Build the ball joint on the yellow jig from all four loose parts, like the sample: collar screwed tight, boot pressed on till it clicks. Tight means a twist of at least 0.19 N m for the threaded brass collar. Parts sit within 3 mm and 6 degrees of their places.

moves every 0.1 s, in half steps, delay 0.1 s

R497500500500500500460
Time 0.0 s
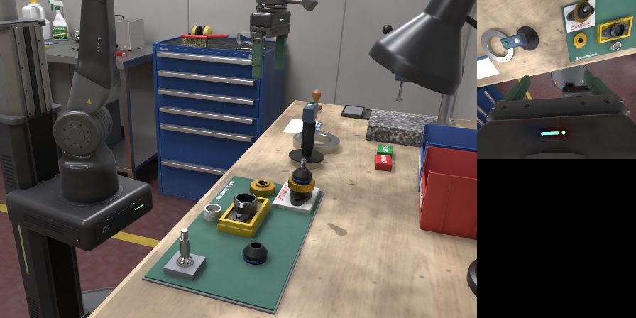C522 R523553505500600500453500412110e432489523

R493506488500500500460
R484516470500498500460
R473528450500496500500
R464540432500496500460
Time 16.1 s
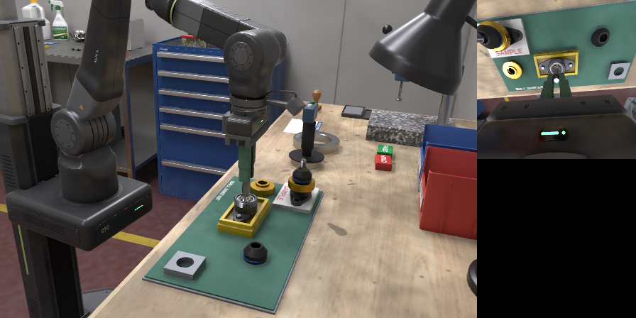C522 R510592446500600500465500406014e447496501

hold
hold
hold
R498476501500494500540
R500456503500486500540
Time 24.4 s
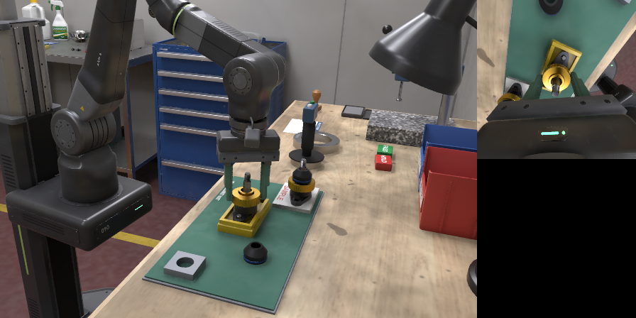C522 R511602446500600500400500496055e450498499

R498500501500600500500
R498500501501600502500
R497500502501600502500
R497500502500600500500
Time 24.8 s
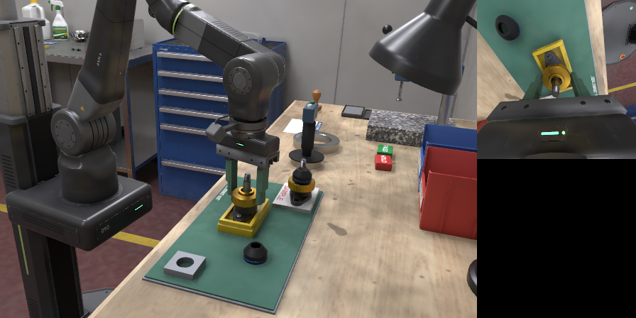C522 R511602446500600500425500566055e450497499

R497500502500600500500
R497500502501600502500
R497500502501600502500
R497502502501594502514
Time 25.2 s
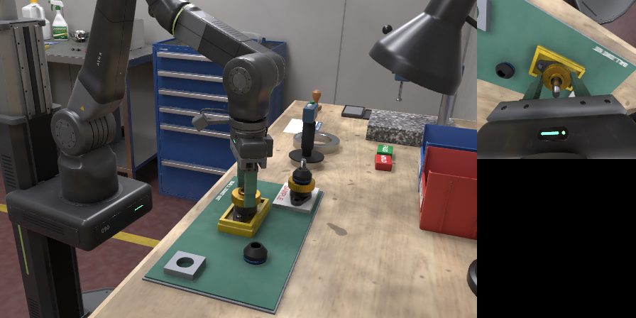C522 R510602446500600500491501600055e450497499

R497502502503558500510
R497502502503520500500
hold
hold
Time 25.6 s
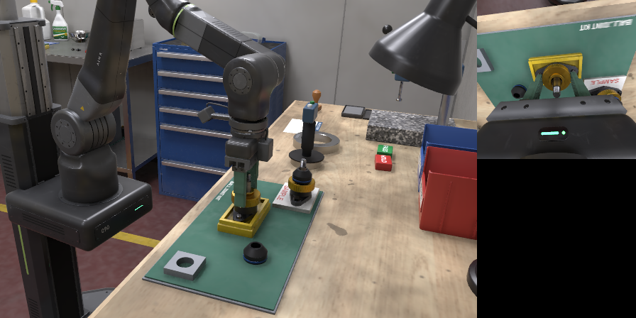C522 R510602446500600500535500594063e450497499

hold
hold
hold
R500496500499456498500
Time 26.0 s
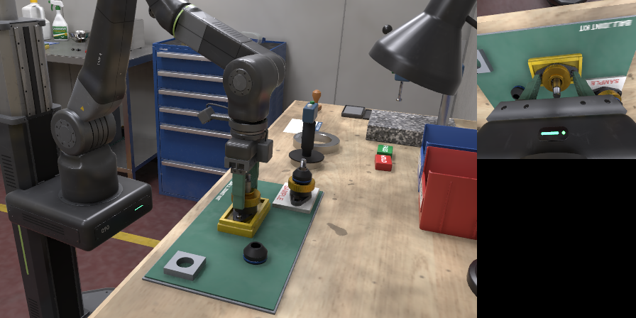C522 R510602446500600501535499594065e450498499

R500496500499412498500
R498496501500396500500
R498498501500396500500
R498498501500396500500
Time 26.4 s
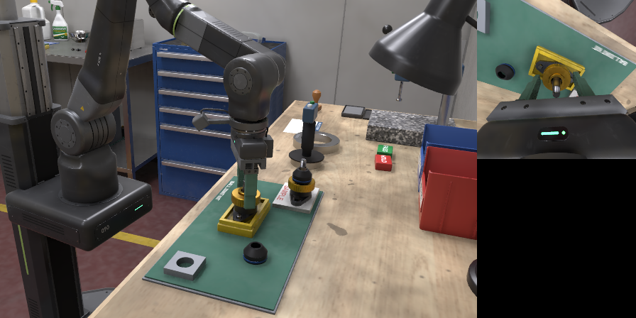C522 R510602446500600500474500596065e450498499

R498498501500396500500
R500498503500396500500
R498498501500396500500
R498498501502396499500
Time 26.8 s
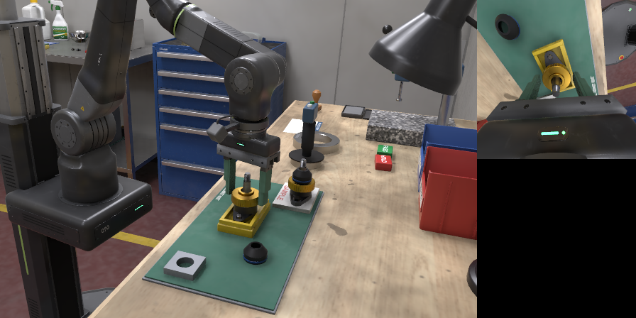C522 R511602446500600500408500540065e450498499

R498500501502396499500
R498500501499396498500
R497498502499394498500
R497498502500394500500
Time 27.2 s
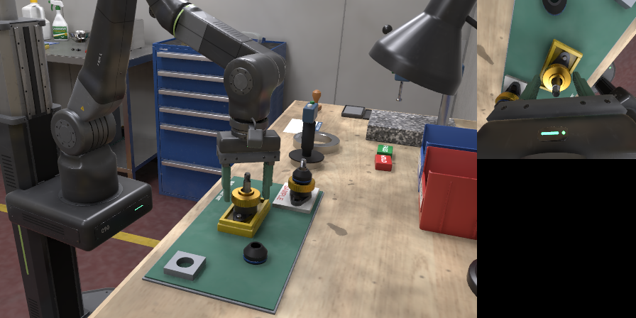C522 R511602446500600500404500472065e450498499

R498498501500396500500
R500498500500396500500
R498498501500396500500
R498500501500396500500
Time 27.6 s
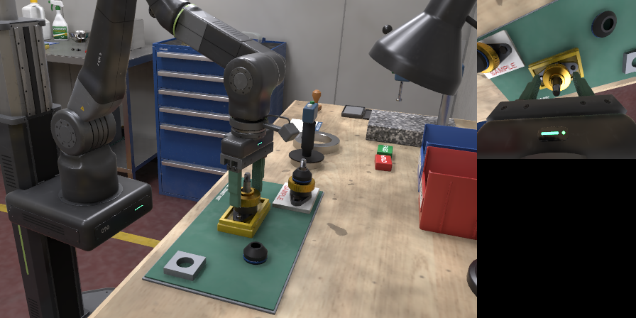C522 R511602446500600500453500412065e450497499

R498500501500396500500
R498498501500396500500
R498498501500396500500
R498498501499396498500
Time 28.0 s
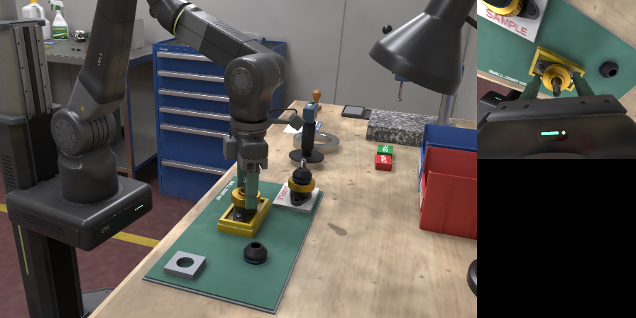C522 R511602446500600500529500404065e451498499

R498498501499396498500
R497498502500396500500
R498498501500396500500
R498498501500396500500
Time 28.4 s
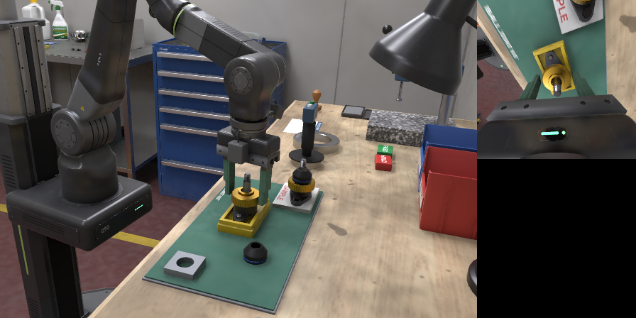C522 R511602446500600500589500454065e450498499

R498498501500396500500
R498500501502396499500
R498500501502396499500
R497498500499396498500
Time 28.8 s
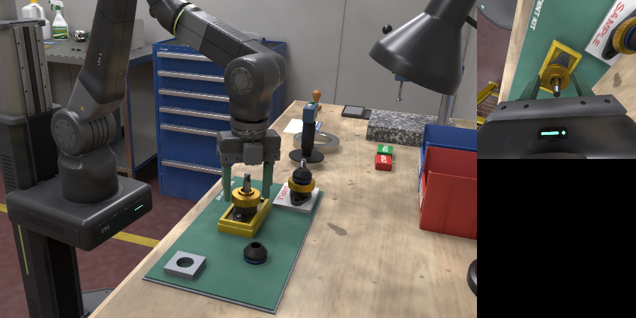C522 R511602446500600501595500530065e450498499

R498498501499402498500
R497498502500438500500
hold
hold
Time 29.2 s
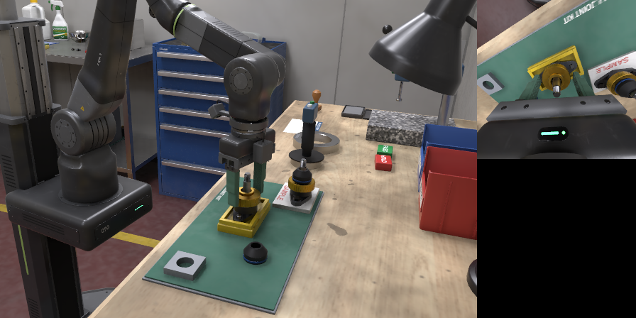C522 R510602446500600500564500577065e450498499

R498498501500500500460
R498498501500500500460
R498498501500500500460
hold
R498500501499500498490
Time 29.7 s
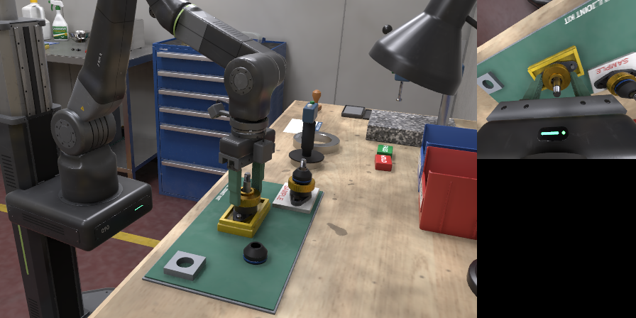C522 R510602446500600500563500577055e450498499

R498500501499500498490
R498500501500500500490
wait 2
R498500501500544500500
R498500501500588500500
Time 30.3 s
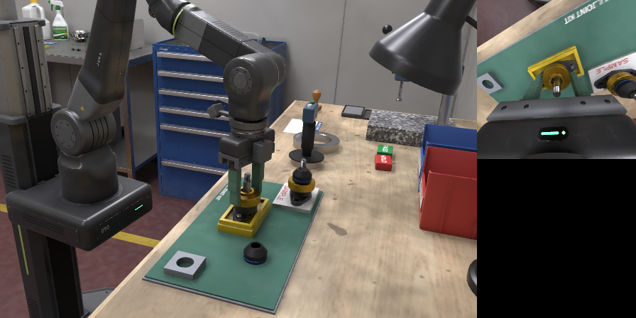C522 R510602446500600500563500577055e450497499

R498500501500604500500
R498500501500604500500
R498500501500604500500
R498500501500604500500
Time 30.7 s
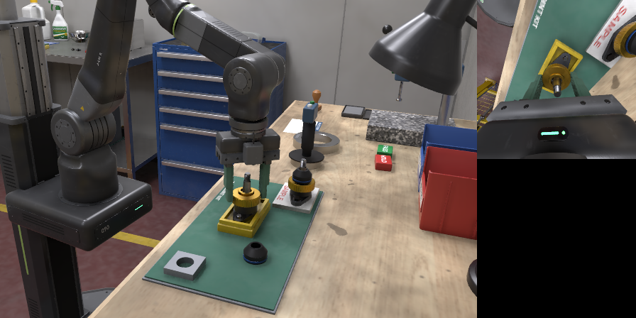C522 R510602446500600500599500516055e450497499

R498500501500606500500
R498500501500606500500
R498500501501604502500
R498500501501604502500
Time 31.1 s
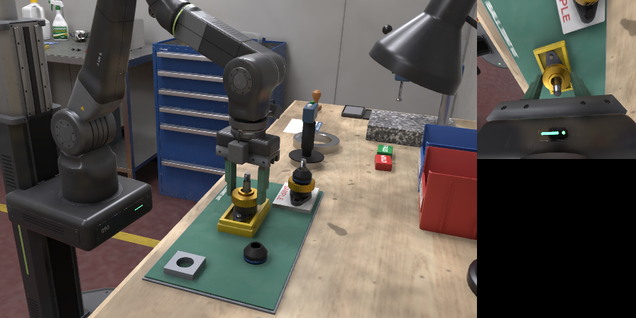C522 R511602446500600500580500440055e450497499

R498500501500604500500
R498500501500604500500
R498500501500604500500
R498500501500604500500
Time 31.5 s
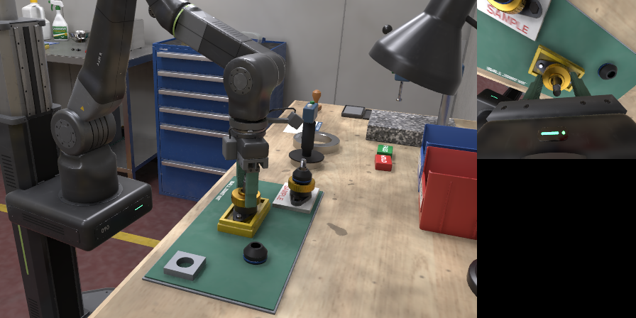C522 R511602446500600500514500401055e450497499

R498500501500604500500
R498500501500606500500
R498500501500606500500
R498500501500604500500
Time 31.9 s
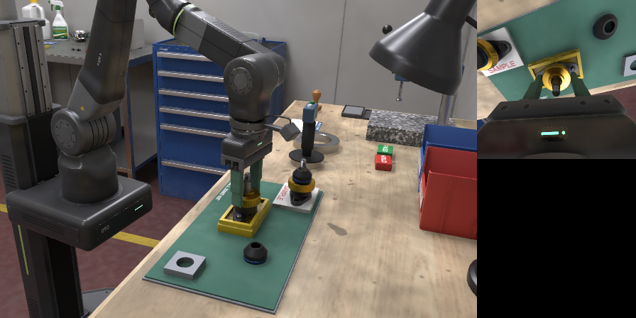C522 R511602446500600500439500420055e450498499

R498500501500604500500
R498500501500604500500
R498500501500604500500
R498500501500604500500
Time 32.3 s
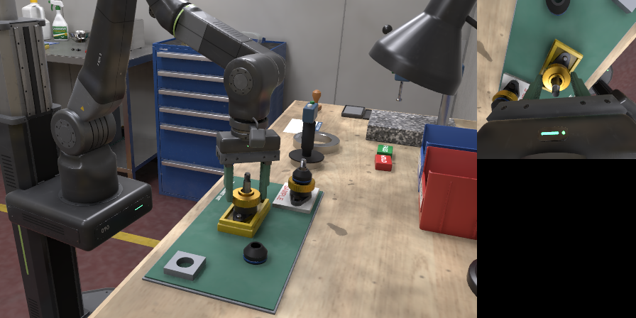C522 R510602446500600500401500487055e450498499

R498500501500604500500
R498500501500604500500
R498500501500606500500
R498500501500606500500
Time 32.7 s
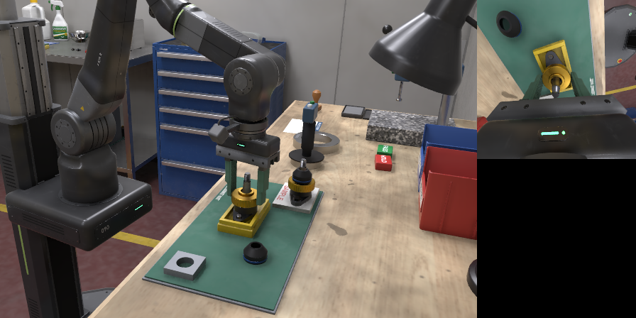C522 R510602446500600500428500569055e450498499

R498500501500604500500
R498500501500604500500
R498500501500604500500
R498500501500598500514
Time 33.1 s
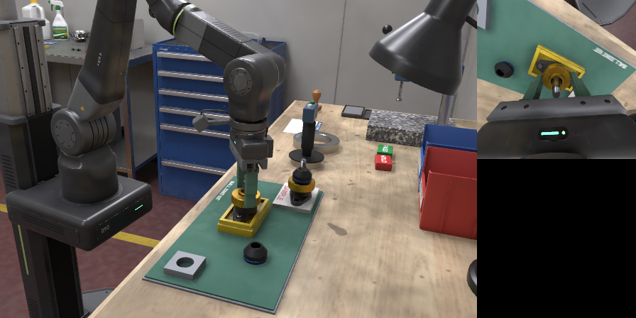C522 R510602446500600500489500599055e450498499

R498500501500560500509
R498500501500520500500
hold
hold
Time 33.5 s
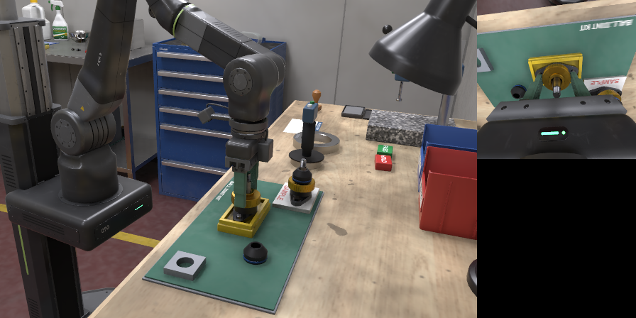C522 R510602446500600500535500594061e450498499

R498498501500500500500
R498498501
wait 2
R498498501500456500500
R498498501500412500500
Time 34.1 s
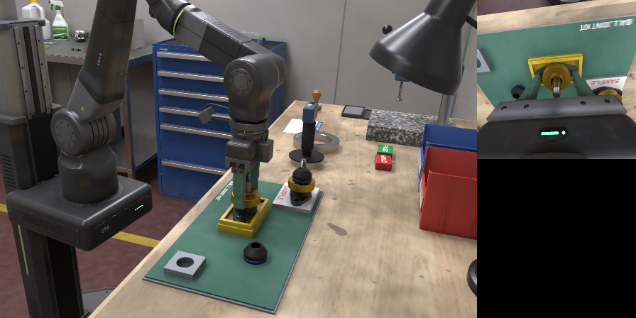C522 R511602446500600500535500594064e450498499

R498498501500396500500
R498498501500396500500
R498498501500396500500
R497498502502396499500
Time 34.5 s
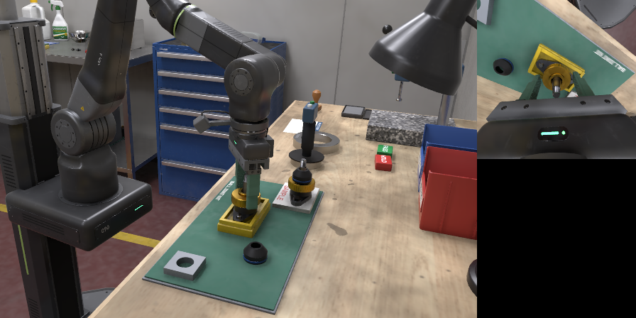C522 R511602446500600500464500593064e451498499

R497498502502396499500
R498498501500396500500
R498500501500396500500
R498500501500396500500
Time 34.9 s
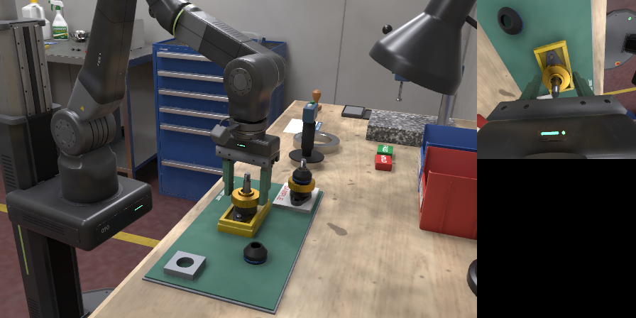C522 R511602446500600500405500531064e451498499

R498498501499396498500
R498498501500396500500
R498498501500396500500
R498500501502396499500
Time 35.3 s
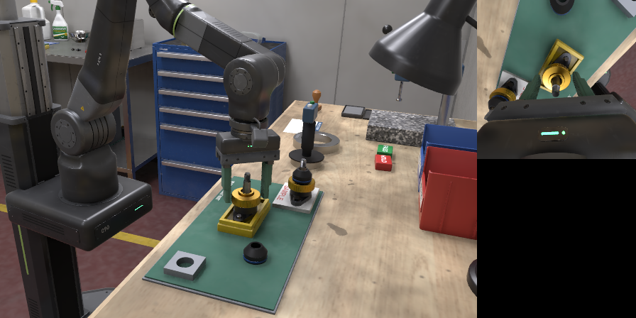C522 R510602446500600500407500463064e450498499

R498498501500396500500
R498498501500394500500
R498498501500394500500
R498498501500396500500
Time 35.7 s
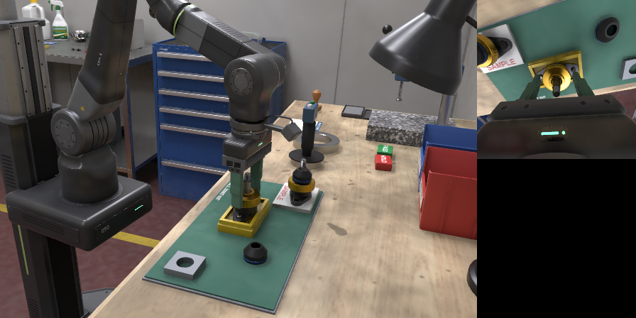C522 R511602446500600500461500408064e451498499

R498498501499396498500
R498500501499396498500
R497498502500396500500
R498498501500396500500
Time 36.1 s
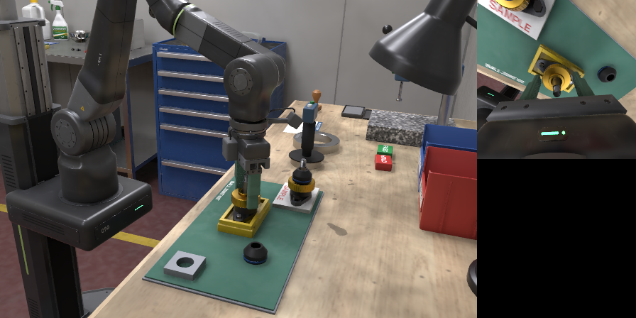C522 R511602446500600500548500412064e450498499

R498498501500396500500
R498500501500396500500
R498498501500396500500
R498498501500396500500
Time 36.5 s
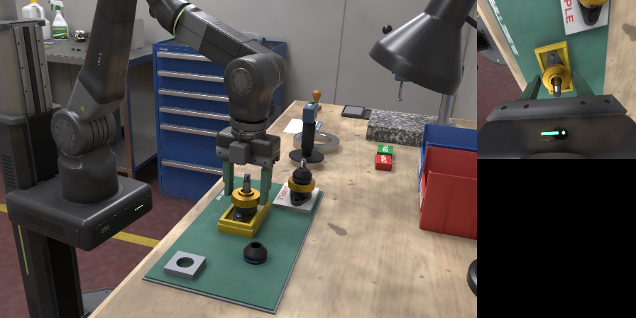C522 R511602446500600500596500472064e451498499

R498498501502396499500
R498500501502396499500
R497498500499396498500
R498498501499402498500
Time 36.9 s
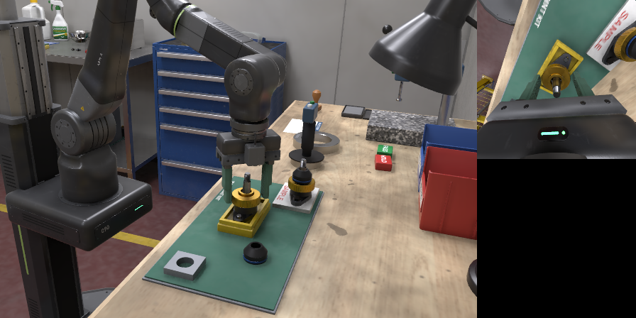C522 R511602446500600501592500540064e451498499

R497498502500440500500
R498500501500480500500
hold
R498498501500500500460
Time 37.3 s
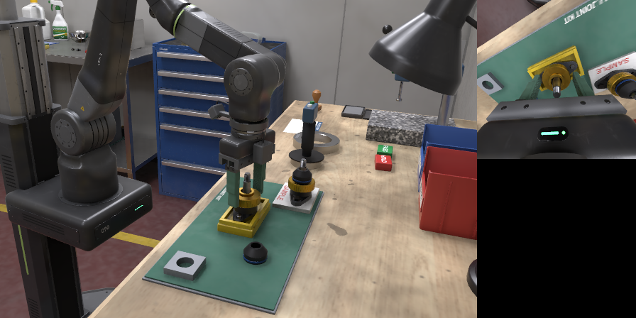C522 R511602446500600500564500577064e450498499

R498498501500500500460
R498498501500500500460
hold
R498498501500500500460
R498498501500500500490
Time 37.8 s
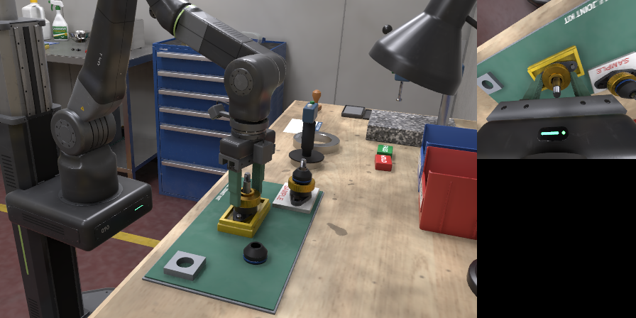C522 R511602446500600500564500577055e451498499

R498498501500500500490
R498498501500500500490
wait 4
R498498501500544500500
R498500501500588500500
R498500501500604500500
R498500501500604500500
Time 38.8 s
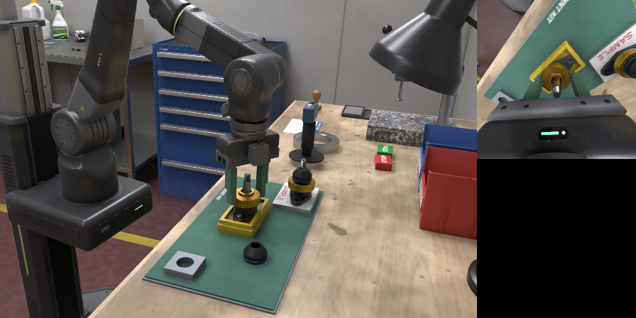C522 R511602446500600500590500544055e451498499

R498500501500604500500
R498500501500604500500
R498500501500604500500
R500500503500604500500
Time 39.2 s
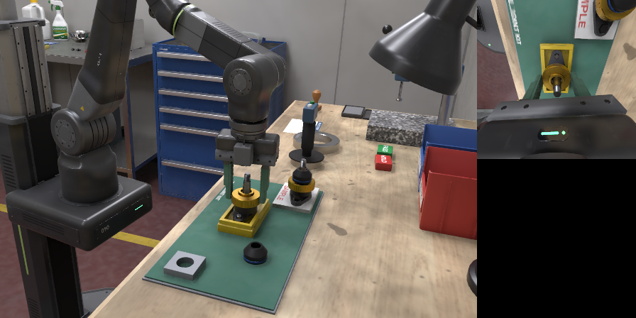C522 R510602446500600500594500467055e450498499

R500500503500604500500
R500500503501606502500
R498500501501606502500
R498500501500604500500
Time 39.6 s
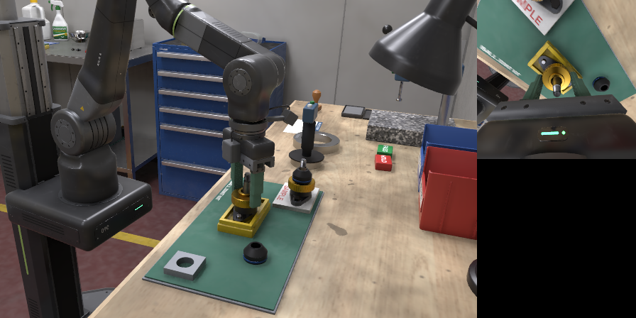C522 R510602446500600500542500409055e450498499

R498500501500604500500
R498500501501604502500
R498500501501604502500
R498500501500604500500
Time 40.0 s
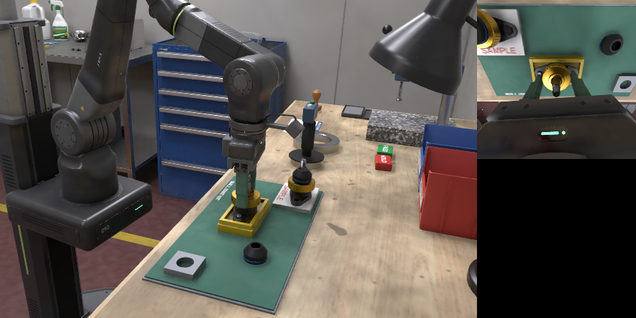C522 R510602446500600500456500410055e450498499

R498500501500604500500
R498500501500604500500
R498500501500606500500
R498500501500606500500
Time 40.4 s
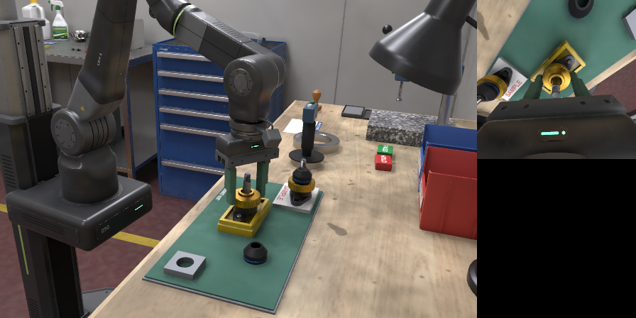C522 R510602446500600500409500459055e450498499

R498500501500604500500
R498500501500604500500
R498500501500604500500
R498500501500604500500
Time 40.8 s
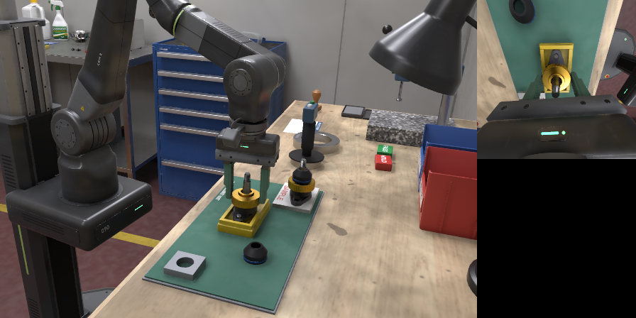C522 R511602446500600500407500536055e450498499

R498500501500604500500
R498500501500604500500
R498500501500604500500
R498500501501606502500
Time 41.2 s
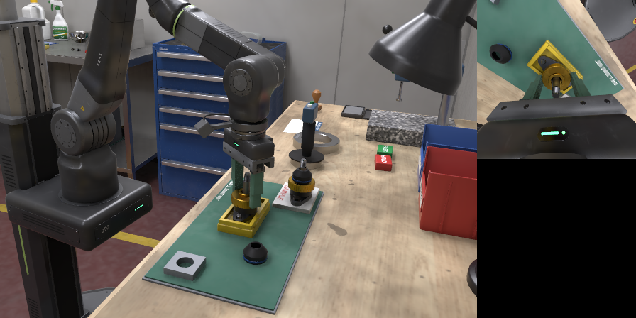C522 R511603446500600500469500595055e450498499

R498500501501606502500
R498500501500596500515
R498500501500560500510
hold
